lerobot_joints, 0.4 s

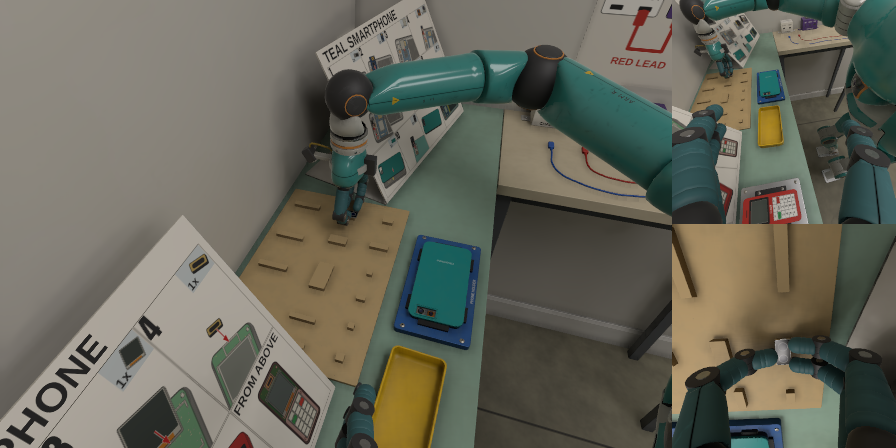R joints 109 76 -72 84 -84 90 -56, 589 -329 13, 0 -1 -100, -2 -100 1, 10, tips 0 -15 129, 12 12 131, -12 12 131. L joints 70 65 4 120 -53 84 -123, 387 122 217, -12 -85 -51, -97 20 -11, 126, tips 0 75 145, 12 -74 147, -12 -74 147. Torso joints 335. Camera 430 236 536, 23 -69 -68, -95 -30 -2
{"right_j1.pos": 108.5, "right_j2.pos": 76.1, "right_j3.pos": -72.0, "right_j4.pos": 83.6, "right_j5.pos": -84.2, "right_j6.pos": 90.1, "right_j7.pos": -56.0, "right_grip.pos": 8, "right_thumb_x.pos": 0.0, "right_thumb_y.pos": -14.8, "right_thumb_z.pos": 129.4, "right_index_x.pos": 11.5, "right_index_y.pos": 12.4, "right_index_z.pos": 131.1, "right_middle_x.pos": -11.5, "right_middle_y.pos": 12.4, "right_middle_z.pos": 131.0, "left_j1.pos": 70.3, "left_j2.pos": 65.0, "left_j3.pos": 4.4, "left_j4.pos": 120.2, "left_j5.pos": -53.1, "left_j6.pos": 84.5, "left_j7.pos": -122.7, "left_grip.pos": 100, "left_thumb_x.pos": 0.0, "left_thumb_y.pos": 75.2, "left_thumb_z.pos": 145.4, "left_index_x.pos": 11.5, "left_index_y.pos": -74.1, "left_index_z.pos": 146.5, "left_middle_x.pos": -11.5, "left_middle_y.pos": -74.1, "left_middle_z.pos": 146.5, "t1.pos": 334.6}

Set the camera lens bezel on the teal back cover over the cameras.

{"right_j1.pos": 110.1, "right_j2.pos": 76.7, "right_j3.pos": -72.2, "right_j4.pos": 85.2, "right_j5.pos": -83.2, "right_j6.pos": 91.2, "right_j7.pos": -54.5, "right_grip.pos": 5, "right_thumb_x.pos": 0.0, "right_thumb_y.pos": -12.8, "right_thumb_z.pos": 128.2, "right_index_x.pos": 11.5, "right_index_y.pos": 10.4, "right_index_z.pos": 129.9, "right_middle_x.pos": -11.5, "right_middle_y.pos": 10.4, "right_middle_z.pos": 130.3, "left_j1.pos": 69.9, "left_j2.pos": 64.9, "left_j3.pos": 4.5, "left_j4.pos": 120.3, "left_j5.pos": -53.2, "left_j6.pos": 84.4, "left_j7.pos": -122.8, "left_grip.pos": 100, "left_thumb_x.pos": 0.0, "left_thumb_y.pos": 75.2, "left_thumb_z.pos": 145.4, "left_index_x.pos": 11.5, "left_index_y.pos": -74.1, "left_index_z.pos": 146.5, "left_middle_x.pos": -11.5, "left_middle_y.pos": -74.1, "left_middle_z.pos": 146.5, "t1.pos": 336.2}
